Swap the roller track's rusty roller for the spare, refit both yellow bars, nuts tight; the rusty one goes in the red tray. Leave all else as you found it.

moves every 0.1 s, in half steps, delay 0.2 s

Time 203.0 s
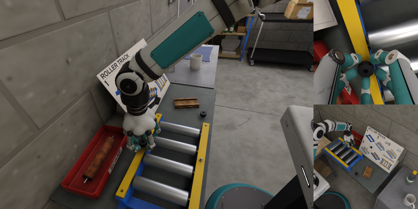C539 R482613336500600500513500401034t500475646i524492646m515521647r485520646l476493646e566494325

R504498501500418500500
R504496501500460500500
hold
hold
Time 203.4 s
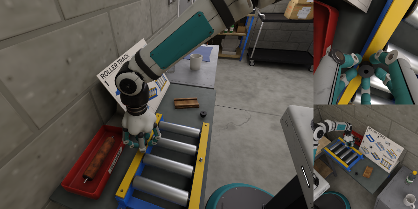C539 R482613336501600500572500430034t500475646i524492646m515521647r485520646l476493646e566494325

hold
R502498501499502502500t500503500i498501500m498497500r501498500l502501500
R502498501499504502500t500505500i496501500m497496500r502497500l504501500
R504498501500508500500t500505500m497496500
R504500501500514500500t500505500i496502500m497496500r503497500l504501500
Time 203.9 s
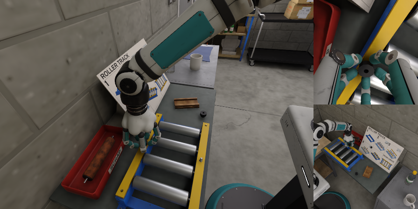C539 R482613336500600500571500430032t500476647i523492646m514519647r486519646l477493646e566494325

R502500501500544500500t500500499i501500500m500500499r503497500l504501500
R502498501500580500500t500501500i499501500m499498499r500499500l500499500
R504500501500598500500t500506497i492503496m494493495r503494496l506502496
R503500503500604500500t500512495i485505492m489487492r507489493l512504493
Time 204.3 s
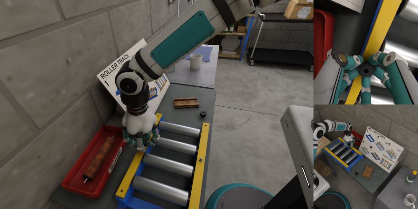C539 R482613336500600500552500415027t500478647i522493647m514518647r488517647l481494647e567494325

R504498501500606500500t500515493i482506490m487484490r510486491l517505491
R502498501500606500500
R502498501500606500500t500513493r511487491
R502498501500606500500
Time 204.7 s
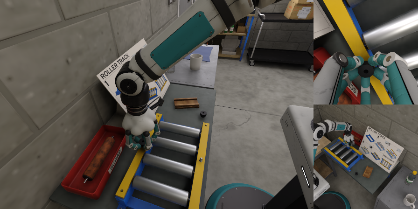C539 R482613336500600500478500403024t500480647i519494646m512516646r488516646l482494646e566494325

R502498501500606500500
R502498501499606502500
R502498501499606502500
R502498501500606500500
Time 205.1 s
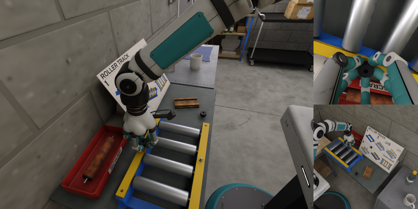C539 R482613336500600500410500456024t500480647i519494646m512516647r488516646l482494646e566494325

R502498501500606500500
R502498501499606502500i483504491r511488491
R502498501499606502500
R502498501500606500500
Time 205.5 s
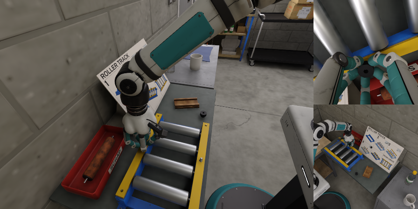C539 R482613336500600501406500533024t500480647i519494646m512516647r488516646l482494646e566494325

R502498501500606500500
R500498500499606502500
R502498501499606502500
R502498501500606500500
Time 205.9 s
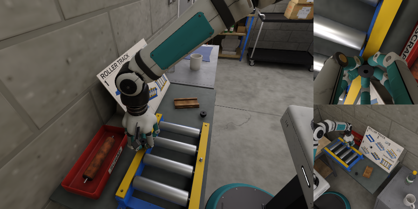C539 R482613336500600500457500590024t500480647i519494646m512516647r488516646l482494646e566494325

R499498502500606500500
R499498502499606502500
R501498502499606502500
R501498502500606500500
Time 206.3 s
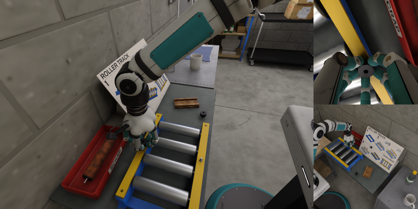C539 R482613336500600500534500594024t500480646i519494646m512516647r488516646l482494646e566494325

R501498502500606500500
R501498502500606500500
R501498502500602500500i483503491r512488491
R502498501500570500500
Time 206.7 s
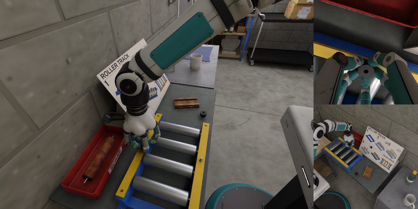C539 R482613336500600500591500542024t500480646i519494646m512516647r488516646l482494646e566494326

R502498501499530502500
Rt500512494i485502492m489486491r510490492l514504492
Rt500510495i487502494m490489493r509492494l511503494
Rt500509495i488502494m491490493r508492494l511502494
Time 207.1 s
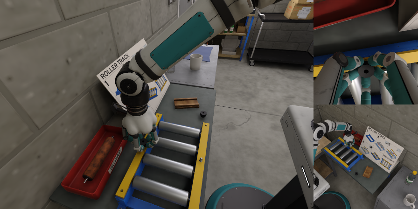C539 R482613336500600500599500512024t500480646i519493646m513516647r488517646l482495646e566494326

R501498502500498500500t500504498i495501498m496495497r503496498l505501498
R501498502500494500500t500499500i500500499m500499500r500499500l501500500
R501498502500492500500i501500500m501500500r500501500l499500500
R501498502500490500500t500499500i500499500
R503498503500462500500i500499500m500500499r500501500
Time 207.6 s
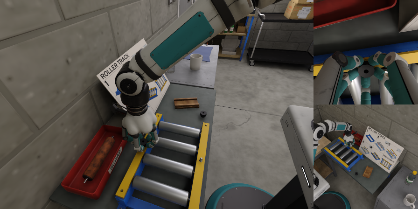C539 R482613336500600500599500515027t500479647i521493646m513518647r487518647l480494646e566494326

R504498501500428500500t500498500i502499500m501501500r500502500l498499500
R504498501500406500500t500497500i503499500m502503500r499502499l497499500
R502498501499396502500i502499500l497500499
R502498501499394502500t500498500i501500500l498500500
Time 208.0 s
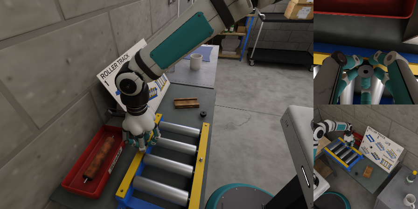C539 R482613336501600500582500557031t500477647i522492646m514519647r487519646l478493646e566494325

R504498501500394500500r499500501l499499500
R504498501500394500500i501500500
R502498501500394500500r500500501
R501498502500394500500
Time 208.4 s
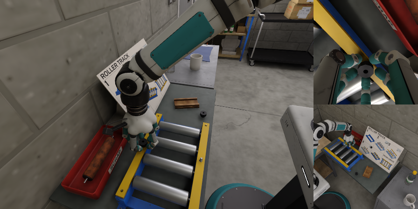C539 R482613336500600500516500599035t500475647i523492646m516521647r485520646l476492646e566494325

R501498502500394500500m499500499
R504498501500396500500
R504498501500396500500
R502498501500394500500
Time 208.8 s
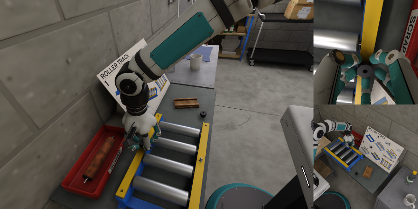C539 R482613336500600500442500581034t500475647i524492646m515521646r485520647l476492646e566494325

R502498501500394500500
R502498501500394500500
R503498503500394500500
R503498503500394500500
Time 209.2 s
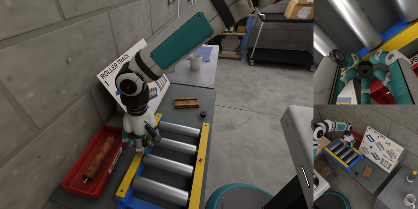C539 R482613336500600500401500516034t500475647i524492646m515521646r485520647l476492646e566494325

R504498501500394500500
R502498501500394500500
R502498501500394500500
R502498501500394500500
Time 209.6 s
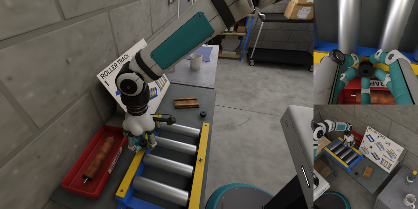C539 R482613336500600500414500449034t500475647i524492646m515521646r485520647l476492646e566494325

R504498501500394500500
R504498501500396500500
R502498501500396500500
R502498501500394500500
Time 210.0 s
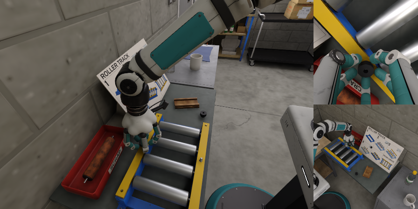C539 R482613336500600500485500401034t500475647i524492646m515521646r485520647l476492646e566494325

R502498501500394500500
R503498503500394500500
R503498503499422502500
R504498501499464502500
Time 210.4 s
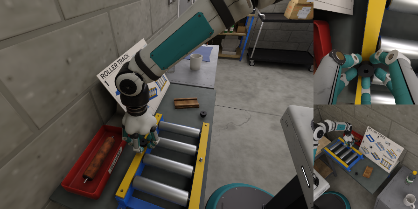C539 R482613336500600500560500420034t500475647i524492646m515521646r485520647l476492646e566494325

hold
R502498501
Rt500501500m501500500r500499500l499500500
R501498502500502500500t500504500i497501500m499497500r502496500l503501500
R504498501500504500500t500505500i494502500m496495500r503495500l506502500
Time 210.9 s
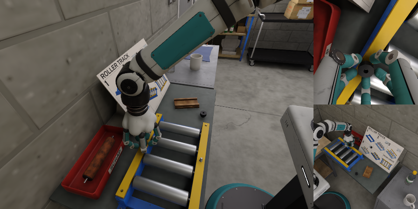C539 R482613336500600500572500430034t500475647i524492646m515521646r485520647l476492646e566494325

R504498501500506500500t500505500i493502501m494492501r504496500l509503501
R502498501500508500500t500505500i495502500m497496500r501499499l504501500
R502498501500530500500t500506497i493503496m496494496r506493496l506502496
R502500501500562500500t500515491i480507486m487483486r513481487l519506487
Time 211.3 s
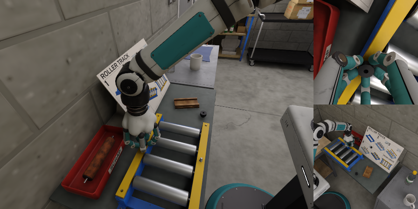C539 R482613336500600500570500428026t500479647i521493648m513517648r487517648l480494648e566494325

R502500501500586500500t500523485i469511477m480474477r520473477l530509478
R504498501500598500500t500524484i467511475m479473475r520471475l531510477
R504496501499602502500i468511476r520472476
R504496501499602502500
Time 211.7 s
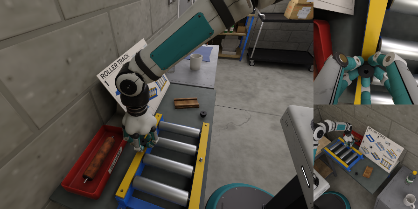C539 R482614336500600500527500404023t500481646i519494646m512516646r488516646l482494645e566494325

R502496501500602500500i468510476r521474476
R502496501498604499500
R502496501500604500500
R502496501500604500500
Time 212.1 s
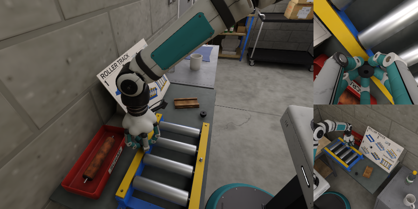C539 R482614336500600500453501412023t500481646i519494646m512516646r488515646l482494645e566494325

R502496501500602500500
R502496501499602502500
R502496501499604502500
R502496501500604500500
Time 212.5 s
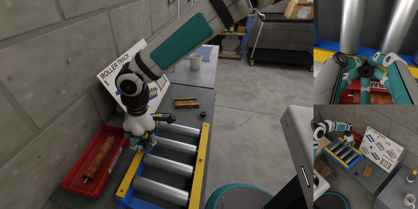C539 R482614336501600500408501460023t500481646i519494646m512516646r488515646l482494645e566494325

R500496500500604500500
R500496500500604500500
R500496500499604502500
R500496500499602502500
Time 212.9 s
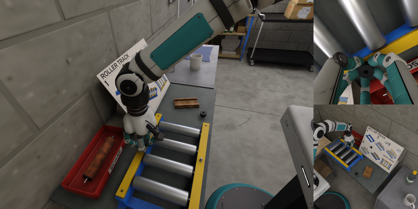C539 R482614336501600500410500544023t500481646i519494646m512515646r488515646l482494645e566494325

R500496500499602502500m478474476r522474477l530508478
R500496500500604500500
R500496500500594500500
R499496502499576502500
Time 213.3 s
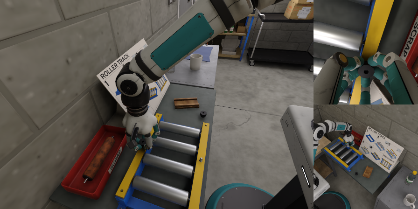C539 R482614336500600500466500594023t500481646i519493646m513515646r488516646l482495645e566494325

R499496502499564502500m476476476r519473476l530505478
R499496502500560500500i470514477m474477476r517471477l531502479
R501496502500546500500i472516478m473479476r515469476l533498478
Ri474519478m471481476r513468476l534495478
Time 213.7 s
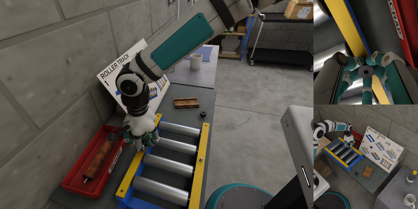C539 R482614335501600500521500598023t500482646i516489645m516512645r493519646l481500645e566494325

Ri475520478m470482476r512467476l534493477
Ri475521478m469483476r511467476l534492477
R501496502499502502500i475522478r511467476l535491477
R502496501499516502500t501524484i474523476m468482474r512465474l537491475
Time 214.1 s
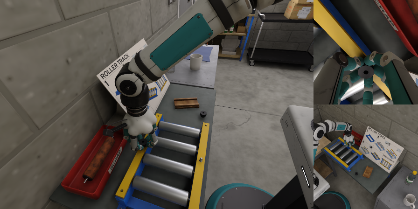C539 R482614336501600500534500594023t500481646i515489645m516511645r493519646l481500645e566494325

R502496501500534500500
R502496501500546500500
R502496501500552500500t501525483i474523475m468482473r513465473l538491473
R502496501499540502500
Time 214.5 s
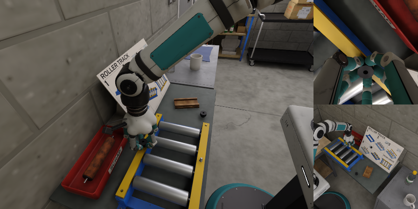C539 R482614336501600500548500588022t500481646i516490645m515512645r491518646l481498645e566494326

R502496501499520502500t501525483i474525475m466482473r512464473l538490473
Rt501525483m466483473l539489473
Rt501525484i475525476r511464473l539489473
Rt501524484i474523476m467482473r513465473l538491473
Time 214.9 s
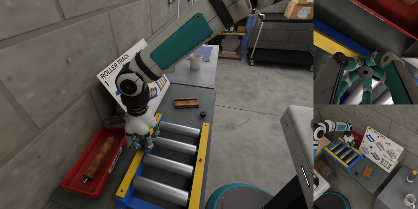C539 R482614336500600500565500576022t500481646i516490645m515512645r491518646l480497645e566494326

R504494501t500512493i486511490m482491490r508483490l521496489
Rt500500499i499499500m500499500r501500500l500501500
Rt500499500i500499500m501500500r500501500
R502492501m500501500l500499500
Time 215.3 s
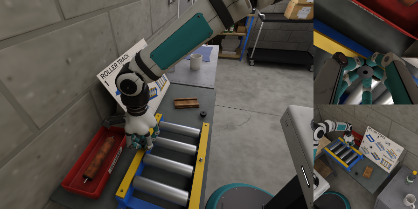C539 R482614336500600500566500576023t500481646i517491645m515513646r491518646l480497646e566494326

Ri500501499m499501499r499499499l500498499
R504494501t500499499i501501499m499501499r499500499l500498499
R504484501t500495499i505499499m501505499r496503499l496497499
R505468503500498500500t500492500i509500500m502509500r493505500l493495500
